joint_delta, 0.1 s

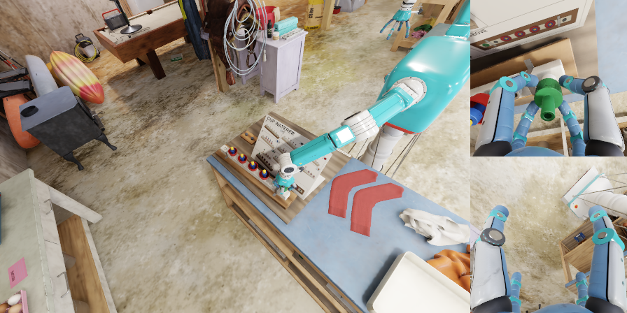R joints -5 127 23 118 131 -84 -54, 310 -374 1235, 1 1 -100, 1 100 1, 126, tips 0 -73 123, 72 0 123, 0 72 123, -72 0 123. L joints 22 103 -75 61 137 -54 -24, 203 791 946, 2 0 -100, -90 -44 -2, 42, tips 0 28 123, 28 0 123, 0 -28 123, -28 0 124. Torso joints 539. Base. Camera -77 1215 1849, 53 -34 -78, -67 -73 -14

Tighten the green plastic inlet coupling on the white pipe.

Rt500500500i500500500m500500500r500500500 L505502492503504503796501i500500500m500500500r501500500 B500500500
